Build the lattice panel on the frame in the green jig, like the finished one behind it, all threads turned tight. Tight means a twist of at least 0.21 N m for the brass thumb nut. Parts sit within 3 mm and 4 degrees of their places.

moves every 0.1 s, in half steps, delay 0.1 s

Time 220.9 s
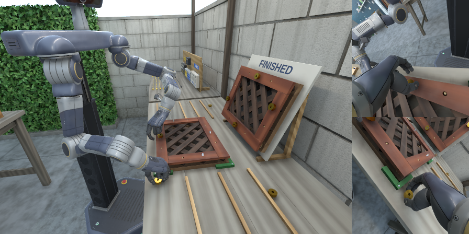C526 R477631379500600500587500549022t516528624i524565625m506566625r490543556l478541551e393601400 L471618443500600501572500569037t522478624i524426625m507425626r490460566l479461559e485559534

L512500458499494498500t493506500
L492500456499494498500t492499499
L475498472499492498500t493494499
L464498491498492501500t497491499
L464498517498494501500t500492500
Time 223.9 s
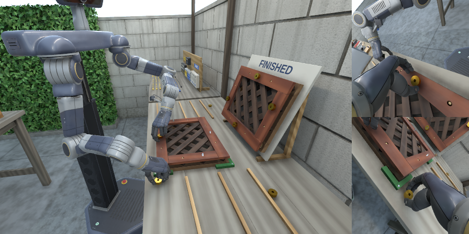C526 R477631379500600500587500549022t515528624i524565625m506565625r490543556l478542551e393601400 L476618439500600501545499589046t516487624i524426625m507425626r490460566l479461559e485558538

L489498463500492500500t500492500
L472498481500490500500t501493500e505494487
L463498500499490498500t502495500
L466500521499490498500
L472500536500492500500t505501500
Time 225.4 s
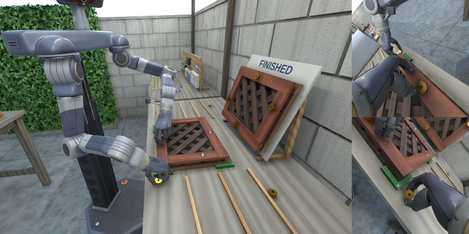C526 R478631379500600500587500549022t515528624i524565625m506565625r490543556l478542551e393600400 L477618433500600501522499598045t511486625i524426625m507425626r490460566l479461559e485558536

L465498515500490500500t503495500
L465500530500492500500t507497500
L475500539501490502500t512502501e488500538
L488498542501490502500t514508503
L506498539501490502500t517517504
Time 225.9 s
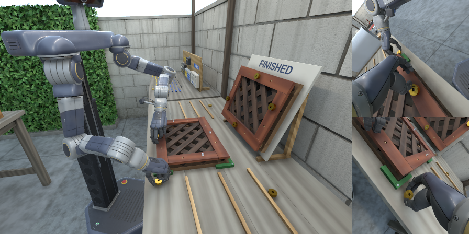C526 R478631378500600500587500549022t515528624i524565625m506565625r490543556l478542551e393601400 L472618437501600499514501599022t504462619i524426625m507425626r490460566l479461559e484559539

L521498528503490501500t518526506
L533498512504488500500t515534506
L535500496504488500500t512540506
L525500487502490499500t506543505
L512502482502492499500t501543503
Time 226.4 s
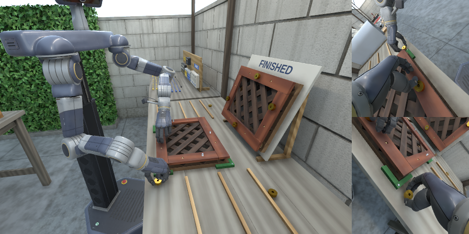C526 R477631379500600500587500549022t515528624i524565625m506565625r490543556l478542551e393600400 L478617436500600499504501600024t527465621i524426625m507425626r490460566l479461559e483559541

L493504488502492499500t498540501
L478504499504490498500t496536499e502506488
L472496510504484498500t494531498e498506496
L474486520502480499500t496528497
L480480539500486500500t497526497
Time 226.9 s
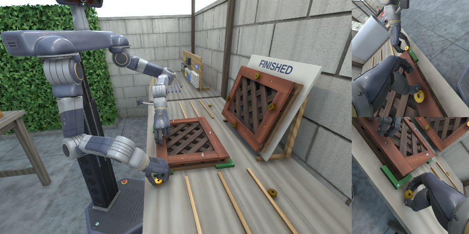C526 R478631379500600500587500549022t515528624i524565625m506565625r490543556l478542551e393601400 L475615431500600500493500600045t519485625i524426625m507425626r490460566l479461559e484561536

L491484556t497522497
L503490553500498500500t496485501
L511502545t498475502
L510516528t499476501
L507524510
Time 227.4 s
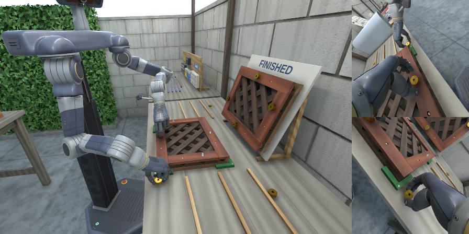C526 R478631379500600500587500549022t515528624i524565625m506565625r490543556l478542551e393601400 L475614444500600500488500599048t515489625i524426625m507425626r490460566l479461559e479561547

L503520501
L500512500
L497506499
hold
hold
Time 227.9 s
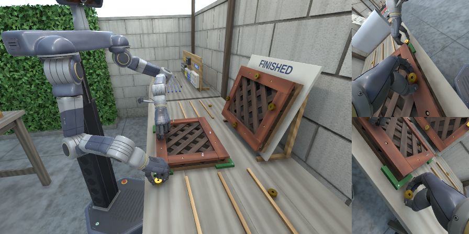C526 R477631379500600500587500549022t515528624i524565625m506565625r490543556l478542551e393601400 L476618444500600500488500599040t515481624i524426625m507425626r490460566l479461559e478562548

hold
Lt500496500i500505500m500506500
hold
Lm500506500
Lt500496500i500505500m500506500
Lt500496500m500506500
Lt500496500i500504500m500506500
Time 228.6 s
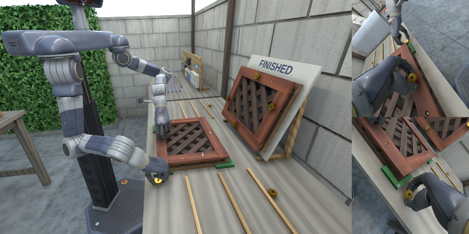C526 R477631379500600500587500549022t515528624i524565625m506565625r490543556l478542551e393601400 L476618444500600500488500599030t515477624i524432625m507432626r490460566l479461559e478562548

L496500502t500496500i500505500m500506499
L496500502500506500500t499500500i500505500m500501499
L495500504503532501500t500494498i499502499m499504498
L495500504503558501500t502482495i498507497m499509496r500500497l500499498
Rt502514497 L495500504500570500500t503472490i498514495m499515494l501500497
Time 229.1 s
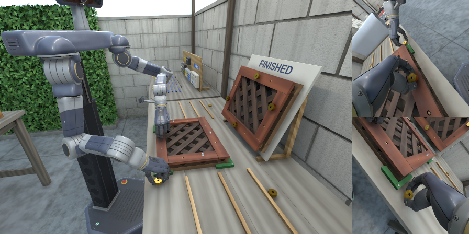C526 R477631379500600500587500549022t515528624i524565625m506565625r490543556l478542551e393601400 L476618444500600501498499600023t515474624i524435626m506436626r490460566l479461559e480559547

L494500502500574500500t502472490i498517494m500516493r500500497l501499497
L493498503501576502500t499473490i498518494m500514494r500500497l501499498
L491498504499576503500t496474490r500500497l501500498
L491498504499576503500t494475490r500500497l500500498e517502443
L492498506501576502500r500500497l500500498e520492435
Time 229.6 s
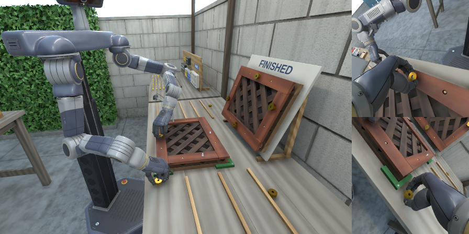C526 R478631379500600500587500549022t516528624i524565625m506565625r490543556l478542551e393601400 L476618444501600500561499579018t522470624i524434625m505439625r490460562l479460556e486555538

L492498506501578502500e518490429
L492498508501572502500t491475490r500499497l500499498e514490431
L492496508501546502500
Rt500513496 Lt489475490l500499498
hold
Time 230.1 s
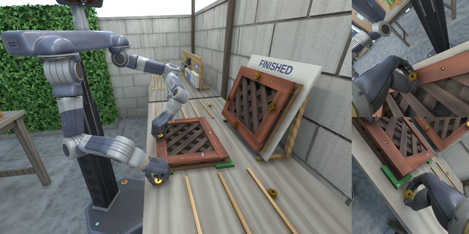C526 R477631379500600500587500549022t516528624i524565625m506565625r490543556l478542551e393601400 L476618443500600500595500532017t524470623i524434625m504440625r490459558l479459552e490552522

Lt486475490r500499499l500499499
Lt494481494i498514496m501508496
Lt496493499i499505499m501503499
Lt500501500i500499500m500499500r500501501l500501501
Lt500502500i500498500m500498500
Lt499503500i500497500m500497500
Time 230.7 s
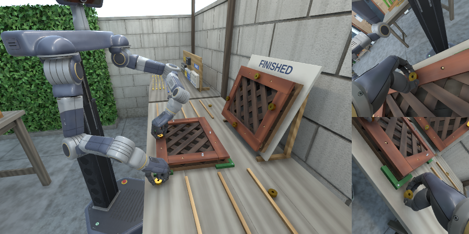C526 R477631379500600500587500549022t516528624i524565625m506565625r490543556l478542551e393601400 L476618443500600500595500531019t524471624i524433626m504440625r490459557l478458551e490552522

Lt500503499i500495500m500497499
L499500503500502500500t496507500i500494500m501490499r500500502l501501502
L501500502t494505500i500497500m501489499r499499505l501502503
Lt493504501m502492500r500500505l501501505
Lm502498501
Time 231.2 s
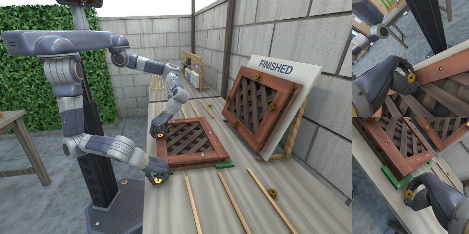C526 R477631379500600500587500549022t516528624i524565625m506565625r490543556l478542551e393601400 L475618444500600500596500529035t521478624i524427626m505429625r490460560l479460554e490552522

Rt499513496 L498498501499494498500r500500502l500500503
L498500501499458498500t498500500r500500502
L498500501500420500500m500501500l500500502e484512574
L498498501500404500500r500500502
L497500503500402500500e480496576
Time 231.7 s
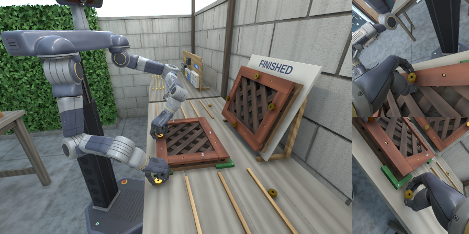C526 R477631379500600500587500549022t515528624i524565625m506565625r490543556l478542551e393601400 L476618444500600500582500557037t515479624i524427626m507427626r490460564l479461558e488554531

L497500503500408500500
L496498502500416500500e471522549
L496498500498422501500e453564537
L499496498497436499500
L500498500499454498500
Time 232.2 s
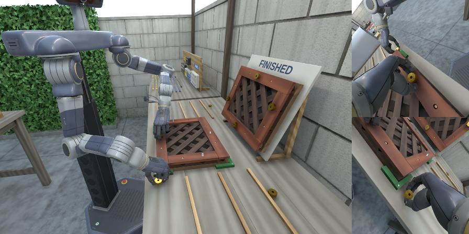C526 R477631379500600500587500549022t515528624i524565625m506565625r490543556l478542551e393601400 L475618444499600500512500599037t515479624i524427626m506427626r490460565l479461559e480559547

L500500500502474499500
L500500500502488499500
hold
hold
hold
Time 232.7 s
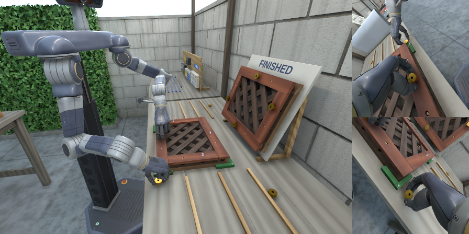C526 R477631379500600500587500549022t515528624i524565625m506565625r490543556l478542551e393601400 L475618444500600501488499599037t515479624i524427626m506427626r490460565l479461559e477565548

Lt500499500i499502500m500502500
Lt500495500i499506500m500506500
L497500503
Lt500495500i500506500m500506500
Rt501514497 Lt500496500i500506500m500506500
Lt500496500i500501500m500501500
Lt500496500m500500499
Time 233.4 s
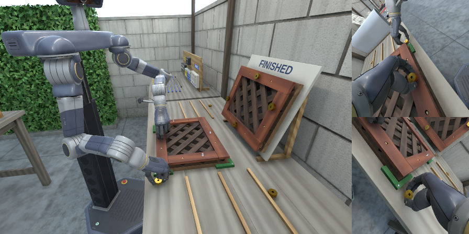C526 R477631379500600500587500549022t515528624i524565625m506565625r490543556l478542551e393601400 L475618444500600501488499599025t515474624i524433626m506434626r490460565l479461559e476565548

Lt500494498i500506498m500505498
L498500501500506500500t502481494i499514496m499513495r500500498l500500498
L496500502500534500500t503469487i497521493m499519492r500500497
L494500502500562500500t504466486i497521493m499519492l501500497e532456489
L495498504500574500500r500500497
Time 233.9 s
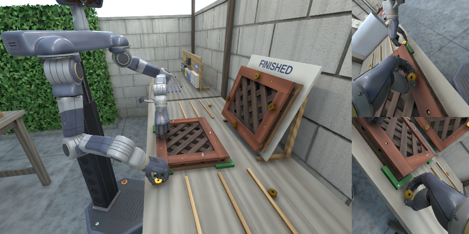C526 R477631379500600500587500549022t515528624i524565625m506565625r490543556l478542551e393601400 L475618444500600501499499600020t516471624i524435625m506436625r490460564l478461558e479562548

L493498503499578503500t500468486r500500497l501499498
L491498504501580502500t496469486i496521492m501516493l501499498
Rt501513496i499495499m499493498 L490498507501576502500t492470486r500500497l500500498
L493498505498548501500t491470486l500500498
L497498503498518501500i496516494m500518491r499499497l500500498
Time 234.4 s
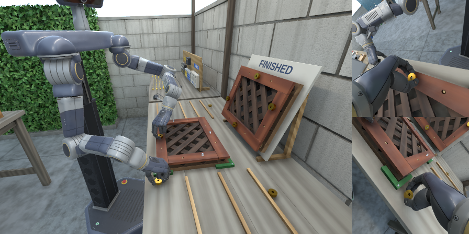C526 R477631379500600500587500549022t515528624i524565625m506566625r490543556l478542551e393601400 L475618444500600500564500577015t524468623i525438625m506436625r491460560l479460555e485557538

Lt489470486l500499498
Lm500517492l500499498
Lt495478491i498512496m500513494
Lt496492498i500504499m500505498l500501500
Lt504503501i501494502m499500500r500500501l500501501
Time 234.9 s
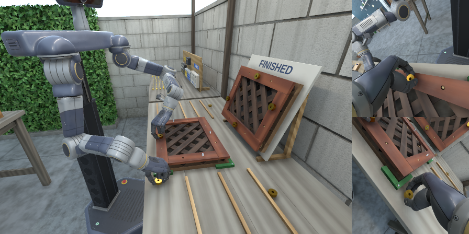C526 R477631379500600500587500549022t515529624i524566625m505566625r490543556l478542551e393601400 L474618445500600500570500572011t521466623i523444623m506436626r490459557l478459552e485558537

Lt503504500i501493501m499499499
L503498501t502505500i501493501m500498500
Lt501505500i500494500m500497500
Lt496509501i500491500m500493499r500501503l501500502
Lt494508501m500493499r501502503
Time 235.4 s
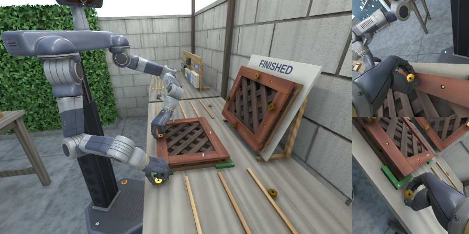C526 R477631379500600500587500549022t515529624i524566625m505566625r490543556l478542551e393601400 L475618445500600500570500572023t524471623i524435625m506432626r490459558l478460553e485557537

Lt493506501m501496500r500501506l501501505
Lt495503500m501500500
L498498501500494500500t496501500l500501504
L500500500502466499500m500501500r500500502e494496522
L502500499502436499500
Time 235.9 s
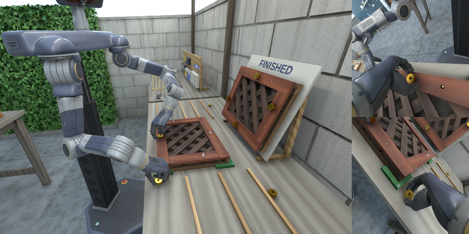C526 R477631379500600500587500549022t515529624i524566625m505566625r490543556l478542551e393601400 L475618445500600500568500573037t517479624i524428625m507427625r490460564l479461558e485557537

L500498500499424498500
L496498502499424498500r500499501
L496498502498430501500
L497500499498440501500
L499500498500456500500e484524504
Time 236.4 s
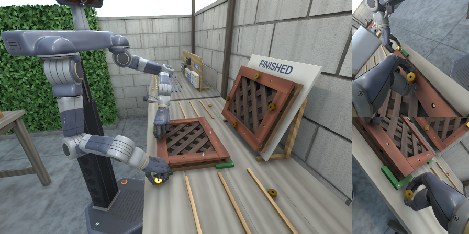C526 R477631379500600500587500549022t515529624i524566625m505566625r490543556l478542551e393601400 L475618445500600500510500600037t515479624i524428625m506427625r490460566l479461559e481558547

Ri499493499m500492497 L500498500500476500500
hold
L498500501500498500500
hold
Rt500511497i499495498
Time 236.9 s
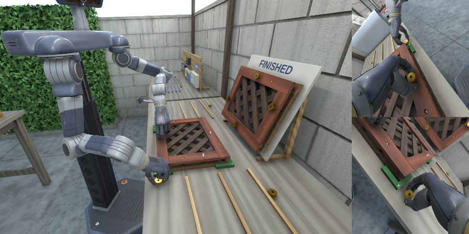C526 R477631379500600500587500549022t515529624i524565626m505566625r490543556l478542551e393601400 L475618444500600500488500599037t515479624i524428625m506427625r490460566l479461559e478562548

Rt500510497m501493497
Ri499496499m501494498
Rt500512497i499495499m500493498 Lt500496500i499503500m500504500
Rt500514497 Lt500495500m500505500
L500498500i500504500m500505500
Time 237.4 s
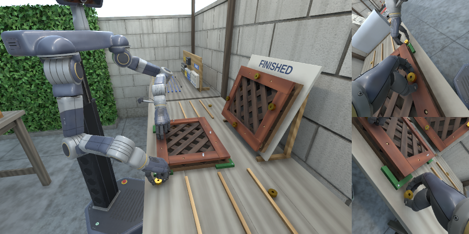C526 R477631379500600500587500549022t515528624i524565625m506565625r490543556l478542551e393601400 L475618444500600500488500599036t515479624i524428625m506428625r490460566l479461559e478562548

Lt500496501i500503501m500501500
Rt501512497 L500500500t500497500i500503500
Rt501510498i500496499m500494498 Lt500496500i500504500m500499500
Rt500508498i500497499m500495498 Lt500495500i500501500
Rt500507498 Lt499500500m500501500
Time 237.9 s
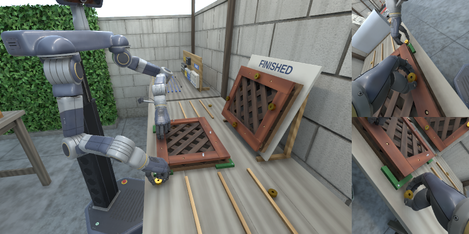C526 R477631379500600500587500549022t515528624i524565626m506566626r490543556l478542551e393601400 L476618444500600500488500599026t515473625i524433625m506431626r490460566l479461559e478562548

Rt500507498i499498499m500496498 L496500502500506500500t500492498i499505499m500505499r500500499
Rt500506498r500500501l501499501 L496500502502534499500t501483494i499510497m500510497r500500497l501499498
Rt500509498i499497499m500495498 L496500502502562499500t502481494i498511497
Rt501513497i499495499m500493498 L498500501500574500500t502481494m499511496r500500497l501499497
Rt501514497i499494499l500501500 L498498501498576501500t501480492i498510497m499511495r500500497
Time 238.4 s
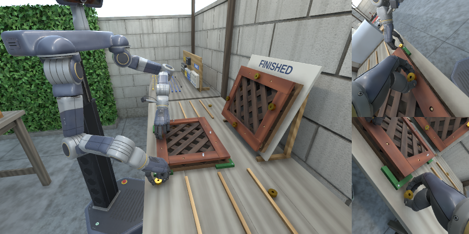C526 R477631379500600500587500549023t515528624i524565625m506566625r490543557l478541551e393601400 L475618444500600501513499599020t516469624i524435625m506432625r490460564l479461558e483555546

Rt501514496m500492497r500500499 L498496501498578501500t499477491i499512496m500512495r500500497l500500498
L498496501498574501500t496477491i499513496r500500497l500500498
Rt500512497 L496496502498546501500t493478491r500500497l500500498
Rt500511497i499495498m500493497 L496496502500516500500t491479492l500499498
Rt500510498m500493498 Lt491478491i499506498r500499497l500499498
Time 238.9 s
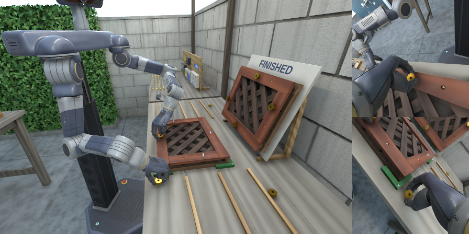C526 R478631379500600500587500549022t515529624i524565626m506565625r490543556l478542551e393601400 L475618444499600500569500573015t522466623i523439624m506434624r490460560l479460554e487555536

Ri500496499m500494498
Rt500512497i500495499m500493498 Lt495484494i499503499m500509497l500500499
Rt501513496 Lt498495499i500501500m500503499r500501501l500500501
Rt500512497 Lt500501500i500499500m500499500
Rt500510497i499496499m500494498 Lt500502500i500498500m500498500
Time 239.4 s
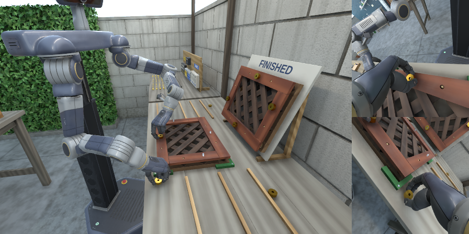C526 R477631379500600500587500549022t515528624i524565625m506565625r490543556l478542551e393601400 L475618445499600501570500572015t521467623i523440624m507433625r490459557l478459552e487555536

Rt500509498 Lt499503500i500497500m500497500
Lt499504500i500496500m500496500
Lt496509500i500491501m500495500r500500502l501501502
Ri499497499 L500500500t493510500i500490501m500498500l501502503
Li500493501m500499500r500499504
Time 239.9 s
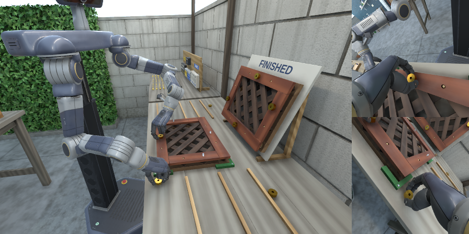C526 R477631379500600500587500549022t515528624i524565625m506565625r490543556l478542551e393601400 L475618444500600500570500572027t521473624i523434624m507428625r490460559l478460554e487555536

Lt497503500r500500504l500501503
Lr500500504
Rt501511497i499496499 L498500501l500500502
L500500500r499500502l500500502
hold
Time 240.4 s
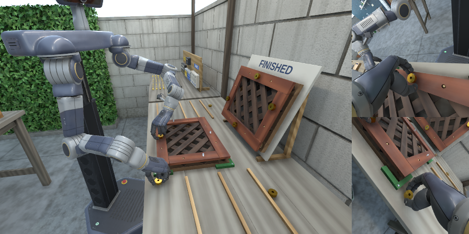C526 R477631379500600500587500549022t515528624i524565625m506565625r490543556l478542551e393601400 L475618444500600500569500572037t515480624i523427625m507428625r491460565l479461558e487555536

Ri499495499m500493497
Rt500512497
hold
R498496501 L498496501t500501500i500499500m500498500
R498486501 L498482501
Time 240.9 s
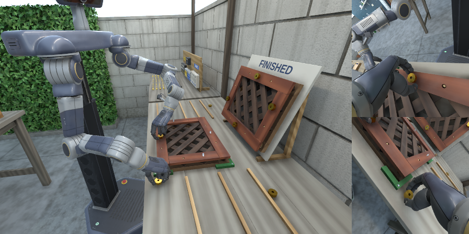C526 R477631379500600500587500549022t515528624i523565625m506565625r490543556l478542551e393601400 L476618444500600500569500572037t515480624i523427625m507428625r490460566l478461559e487555535

R498472501 L502466504
R498452501 L510458519500490500500
R502434504 L523458540500478500500e491476551
R513422510500504500500 L543474566500466500500e475480580
R530422520500508500500 L558492586500454500500e456490597
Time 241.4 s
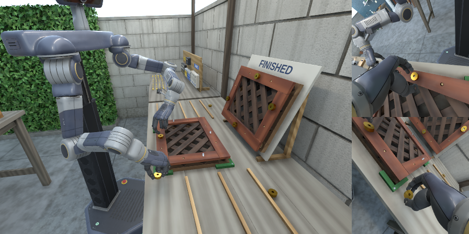C526 R478621379500600500587500549022t515528624i523565625m506565625r490543556l478542551e394600395 L479609448500600500563499577040t515481624i523426625m507426625r490460566l478461559e486550542

R559444536500514500500 L566498598500448500500e443494600
R583470547500520500500 L567498602500446500500e435494593
R599488554500524500500 L568500599500446500500e434494580
R606498555500526500500 L568500599500446500500e435494567
R607500557499526498500 L568500599500446500500e437492557
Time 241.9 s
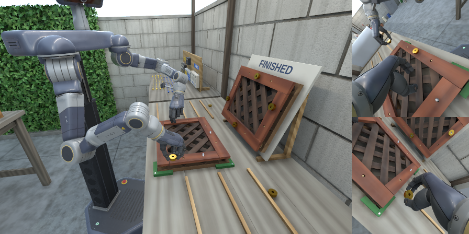C526 R496608389499600500593501536022t515528624i523565625m506565625r490543556l478542551e406594383 L497608474500600500519500598040t515481624i523426625m507426625r490460566l478461559e471548567

R604500556499524498500 L569498601502446499500e443492546
R593502550501522497500t500511497 L569498601502446499500e448494537
R575506540501520497500 L568498599499446498500e456492530
R545516524499512498500 L566498598501446497500e463488525
R520522511499506498500 L566498598502446499500e474492515
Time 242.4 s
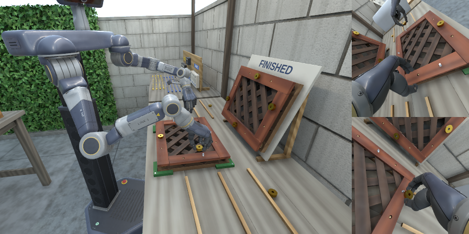C526 R523609403499600500599501515022t515528624i523565625m506565625r490543556l478542551e427586381 L517608502500600499467500594040t515481624i523426625m507426625r490460566l478461559e455546580

R505518502 L567498597500446500500e483488511
L567498597500446500500
R498502496 L567498597502446499500
L567498597502446499500e506488499
L567498597502446499500e516480497
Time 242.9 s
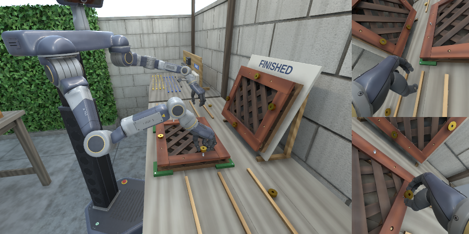C526 R526612405500600500599500512022t515528624i523565625m506565625r490543556l478542551e429586382 L536608530500600500424500565040t515481624i523426625m507426625r490460566l478461559e449544583

L567498597501446497500e521486493
L567498597501446497500e528490488
L567496597502446499500e541484483
L566498594502448499500e544490477
L560500585502452499500e547494472
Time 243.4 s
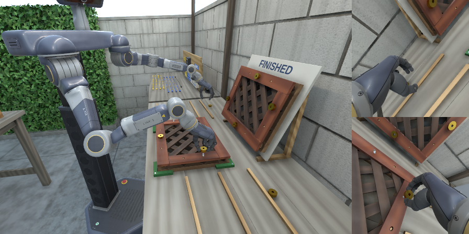C526 R526613405500600500599500512022t515528624i523565625m506565625r490543556l478542551e429586382 L555608558500600500402500518040t515481624i523426625m507426625r490460566l478461559e456540581

L544508564502464499500e542500471
L527520538502476499500
L511530517502488499500
L501532502
L499520498
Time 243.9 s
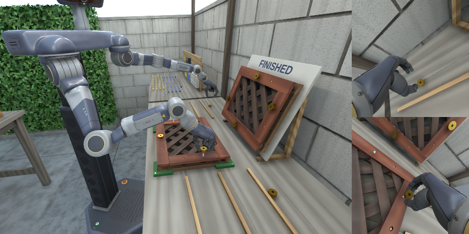C526 R526613405500600500599500512022t515528624i523565625m506565625r490543556l478542551e428586382 L567613574500600500401500488040t515481624i523426625m507426625r490460566l478461559e465541575

L498506496
Rt499512497m501494498
hold
hold
hold
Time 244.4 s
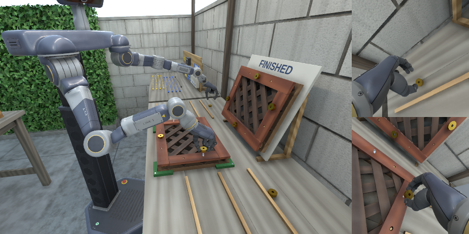C526 R526613405500600500599500512022t515528624i523565625m506566625r490543556l478542551e428586382 L567616574500600500401500488040t515481624i523426625m507426625r490460566l478461559e465543574

L496496495
R497498497t500510498
hold
Ri500496499
Ri500497499
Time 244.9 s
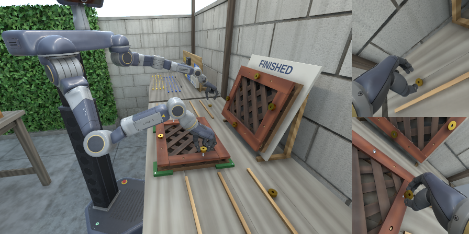C526 R526612405500600500599500512022t514528624i523565625m507566625r490543556l478542551e428586382 L567615574500600500401500488040t515481624i523426625m507426625r490460566l478461559e465543574

Rt501509497m500495498
R497504499t501508498i499498499 L496508500
R498512496 L493528503
R498516496t501510498i499496499m499494498 L493544505
R497518499t501514496i499494498m499492497 L494554507
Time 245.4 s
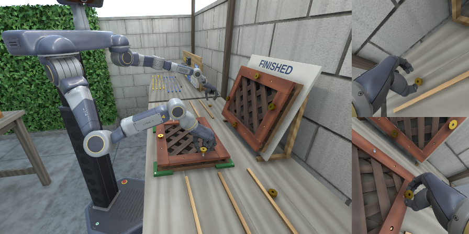C526 R526614404500600500599500512023t515528624i524565625m507566625r490543556l478542551e428586383 L566618574500600500401500488040t515481624i523426625m507426625r490460566l478461559e465545574

R497516499i499494499 L494550507
L497538503499500498500e510520483
L497520499e511510489
L497506497
hold
